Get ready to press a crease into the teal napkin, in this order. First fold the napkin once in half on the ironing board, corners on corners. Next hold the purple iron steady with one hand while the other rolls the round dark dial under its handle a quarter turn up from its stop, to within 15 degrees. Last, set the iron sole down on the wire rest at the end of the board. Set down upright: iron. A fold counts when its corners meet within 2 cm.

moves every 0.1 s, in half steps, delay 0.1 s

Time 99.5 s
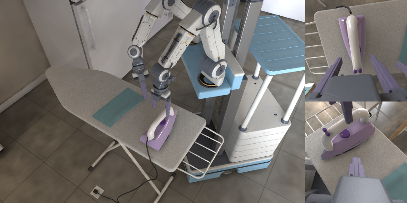C548 R480750483520580444403508476000e505647554 L498743457500600500419500559070e543629488

R533504455472474502500
R534520450476476501500
R529534454
R523538464493492499500
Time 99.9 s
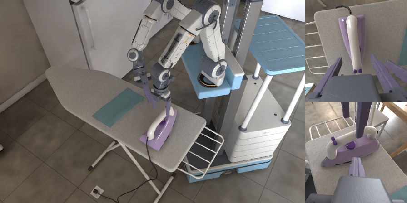C548 R486750476529571436408501460000e503651551 L498743457500600500419500559070e543629488

R512528479
hold
hold
hold
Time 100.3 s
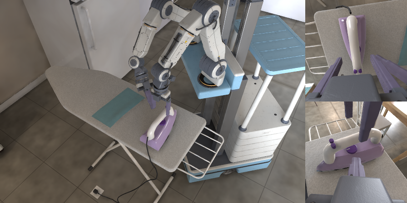C548 R489755471532568434410500456000e502656547 L498743457500600500419500559070e543629488

L500520500500500500494
L500542500500500500487
L500564500
L498570499500500500495
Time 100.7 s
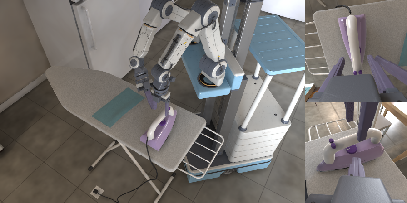C548 R489755471532568434410500456000e502656547 L498746457500600500419500559057e541630486

L501564498
R501502498 L501554498500500500494
R506514487 L500532500
R512526476 L500516500500500500494
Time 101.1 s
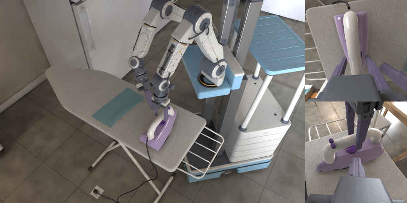C548 R489755471532568434410500457000e502656547 L498757457500600500419500559046e534634481

R516536466
R518538463499500502500 L502500501500500500460
R516534466
R513528472
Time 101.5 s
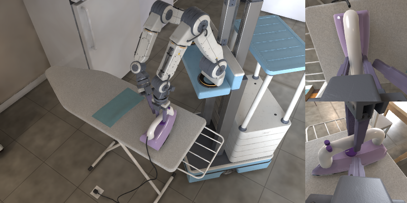C548 R491760466532568434410500456000e502660542 L498759457500600500419500559029e532635480

R511520481
R507516485
hold
hold
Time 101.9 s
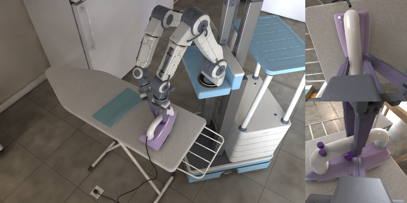C548 R493765461531568434410500457000e502663539 L498759457500600500419500559029e532635480

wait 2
R500502500
R503502500
R507502501
R512500505
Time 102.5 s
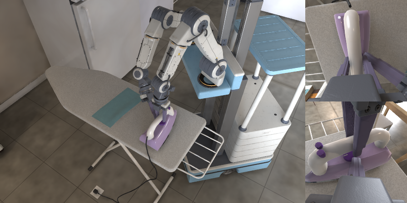C548 R493765461531568434410499457000e502664538 L498759457500600500419500559029e532635480

R515500507
R518500507
R519502506
R519500506
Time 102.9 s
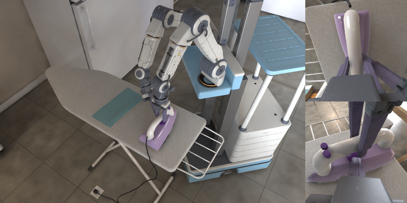C548 R496765462531568434410499457000e503663538 L498759457500600500419500559029e532635480

R518500507
R519502508
R518502507
R518502507
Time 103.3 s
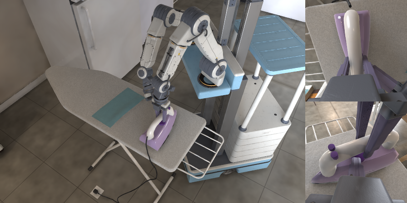C548 R499765463531568434410499457000e504662538 L498759457500600500419500559029e532635480

hold
hold
hold
hold
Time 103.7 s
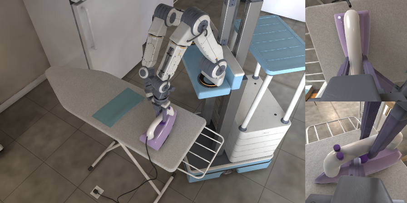C548 R501766464531568434410499457000e505661538 L498759457500600500419500559029e532635480

R493482518
R486466532
R479454543
R482460540
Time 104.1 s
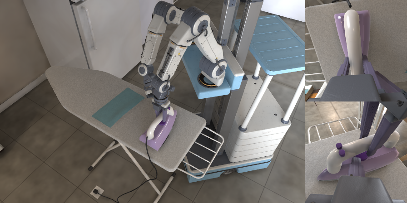C548 R499762467531568434410499457000e505659540 L498759457500600500419500559029e532635480

R488474527
R494486513
hold
hold
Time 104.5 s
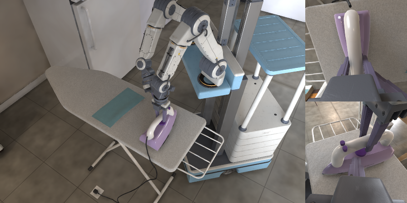C548 R497758472531568434410499457000e505654545 L498759457500600500419500559029e532635480

R500500500
R500502497
R489512482
R479524463
R479532453501500498500
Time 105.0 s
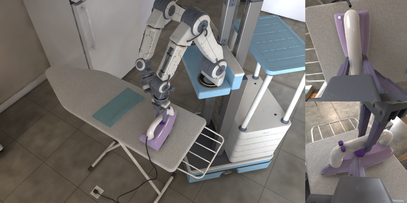C548 R496759470531568434410499457000e505655545 L498759457500600500419500559029e532635480

R491534455
R500528466
R505522478
R505512488
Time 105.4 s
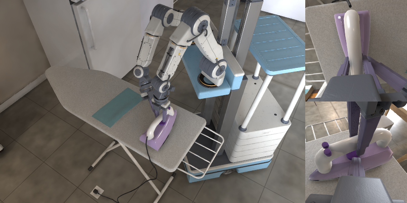C548 R494764463532568435410500456000e503662540 L498759457500600500419500559029e532635480

hold
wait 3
R500500500
R501502498
R501504496
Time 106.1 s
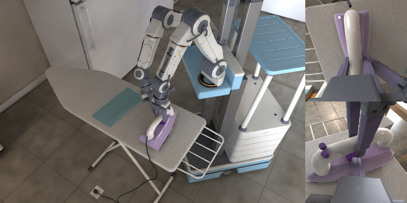C548 R495765462532568434410500457000e503663538 L498759457500600500419500559029e532635480

R503502497
R506502500
R509502502
R513502503
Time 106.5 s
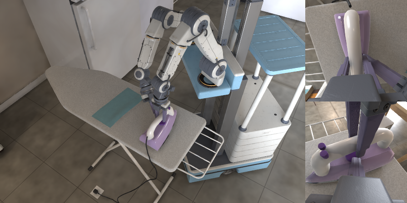C548 R495766461532569434410500457000e503664538 L498759457500600500419500559029e532635480

R516504503
R517504504
R519504503
R519504503
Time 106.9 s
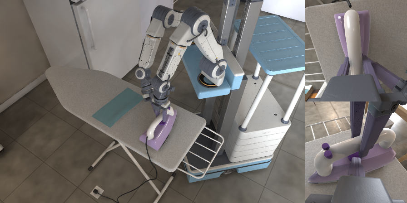C548 R497766462531568434410500457000e503663538 L498759457500600500419500559029e532635480

R517504501
R514504502
R510504498
hold
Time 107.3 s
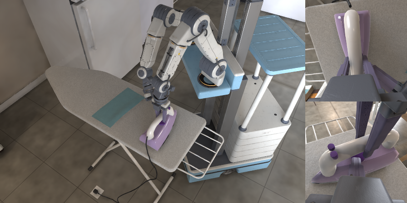C548 R499766463531568434410500457000e504662538 L498759457500600500419500559029e532635480

hold
hold
R500494506
R494484516
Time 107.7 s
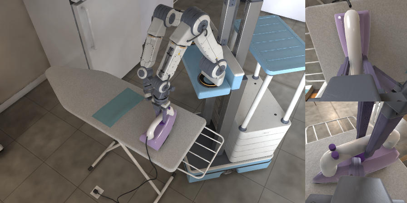C548 R499766463532569434410500457000e505662538 L498759457500600500419500559029e532635480

R487468531
R481458541500500500510 L500496500
R482462537502500501507 L504478498
R485472530506500502500 L510460495
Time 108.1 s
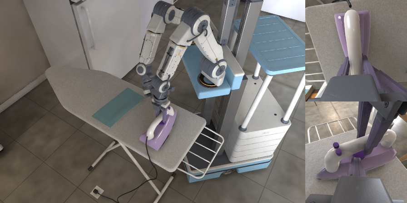C548 R497761467532568434410500457010e504658542 L498759457500600500419500559029e532635480

R486478525509500505504 L525448482
R482478527512500505519 L543452468
R477476530515500507500 L570462452500498500500
R472474534516500509510 L590474437
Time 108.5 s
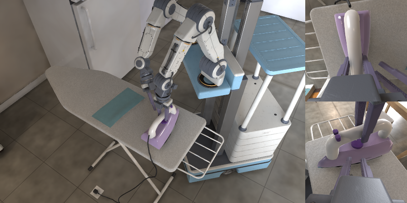C548 R494757472530572437410500457023e505653546 L502753455500600500419500559029e538632482

R466472534518500510500 L602484429
R460476535519500508508 L607492426500498500500
R460478532518500507500 L607494426
R463480529515500507506 L609492424500496500500
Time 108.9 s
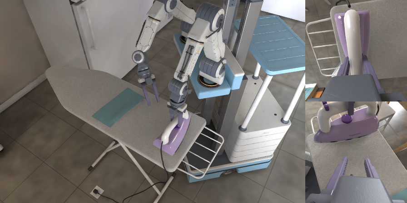C548 R489752478526579445410500457041e507649550 L518751443500600500419500559029e547630480

R471484525513500506500 L609492424
R475486521512500505503 L609492424
R480488517509500505500 L602494429
R484490513507500504500 L590496437498498499500
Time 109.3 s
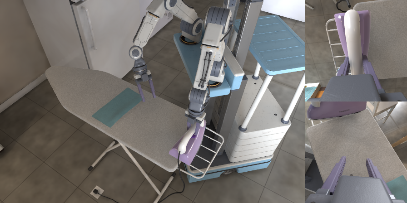C548 R483749483523585452410500457050e507647553 L537751430500600501418499557029e553631474

R491496508 L563510456
L538526474
R499500502 L515538489
L501540498
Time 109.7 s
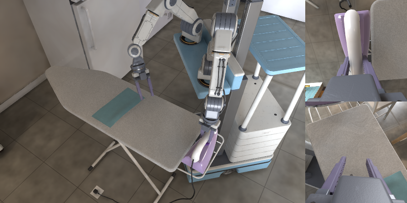C548 R481748484522586455410500457050e507647553 L550754421500600500418500557029e557633468

L493532505
L489522507
L492512506
L495508503
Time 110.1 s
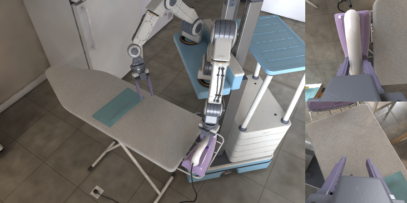C548 R481748484522587455410500457050e507647553 L549761421500600500418500557029e556636462

L497508503
L499506502
L502502501
hold
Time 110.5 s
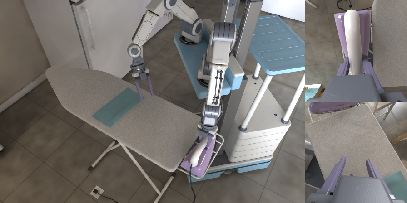C548 R481748484522586455410500457050e507647553 L548764422500600500418500557029e555637460

hold
L500500500
hold
hold
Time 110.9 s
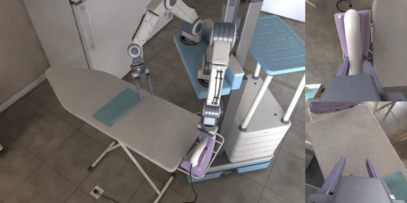C548 R481748484522586455410500457050e507647553 L548764422500600500418500557029e555637460

L500492500
hold
hold
hold
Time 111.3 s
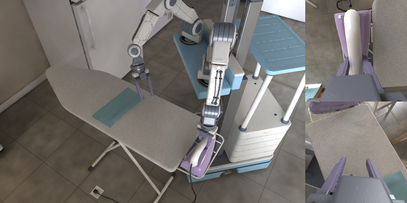C548 R481748484522586455410500457050e507647553 L548764422501600500418501557029e555637460

L500500500500500500540
L500500500500500500540
L502500501500500500532
hold
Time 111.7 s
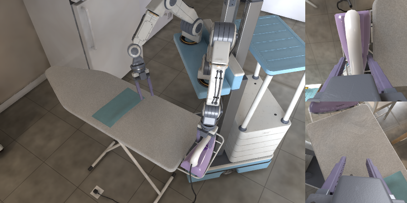C548 R481748484522586455410500457050e507647553 L548764422500600499418501557068e555637460

L502498501500500500504
L500482500502500501500
L502460501502500501506
L504430501
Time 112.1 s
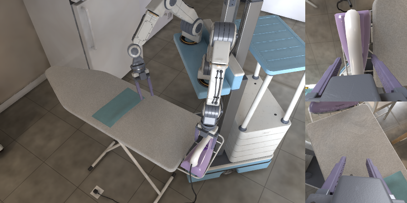C548 R481748484522586455410500457050e507647553 L548763422500600500418500557074e556637460

L510408503
L523398507
L535402508
L536422507
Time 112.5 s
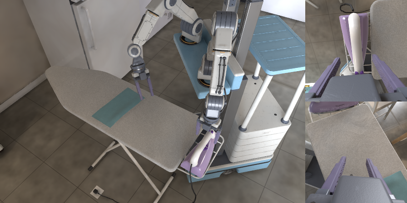C548 R481748484522586455410500457050e507647553 L550749422500600500418500557080e558631472

L530444505
L519468503
hold
hold
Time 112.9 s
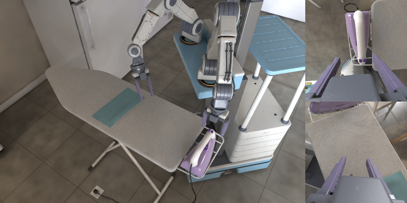C548 R481748484522586455410500457050e507647553 L556738423499600500418500557080e561628481

hold
hold
hold
hold
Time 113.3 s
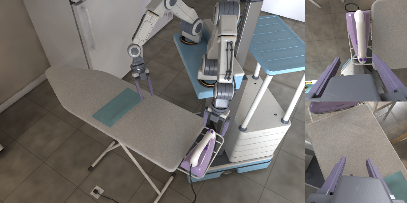C548 R481748484522586455410500457050e507647553 L556737423500600500418500557080e561628481

hold
hold
hold
hold
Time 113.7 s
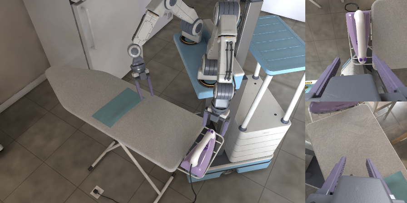C548 R481748484522586455410500457050e507647553 L556737423500600500418500557080e561628481

done
